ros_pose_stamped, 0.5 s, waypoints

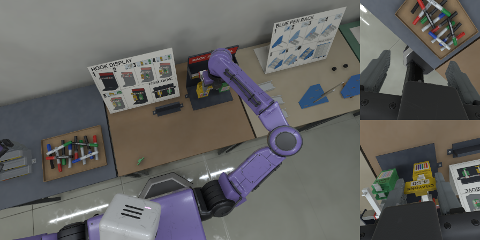R 514 -381 1102, 2 0 -100, 3 100 0, 49. L 403 439 1181, 0 0 -100, 57 -82 0, 94. Base. Camera 154 -134 1919, 29 -8 -95, -27 -96 0
right_pose: {position: {x: 0.5143, y: -0.3806, z: 1.1023}, orientation: {x: 0.016, y: 1.000, z: 0.002, w: 0.012}}
right_gripper: {position: 0.0490}
left_pose: {position: {x: 0.4029, y: 0.4389, z: 1.1806}, orientation: {x: 0.954, y: 0.301, z: 0.002, w: 0.001}}
left_gripper: {position: 0.0940}
base: {forward: 0.0000, left: 0.0000, turn_left: 0.000}

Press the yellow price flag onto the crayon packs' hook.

right_pose: {position: {x: 0.5302, y: -0.3824, z: 1.0999}, orientation: {x: 0.002, y: 1.000, z: 0.000, w: 0.016}}
right_gripper: {position: 0.0393}
left_pose: {position: {x: 0.4026, y: 0.4393, z: 1.1806}, orientation: {x: 0.954, y: 0.301, z: 0.001, w: 0.001}}
base: {forward: 0.0001, left: 0.0000, turn_left: 0.000}
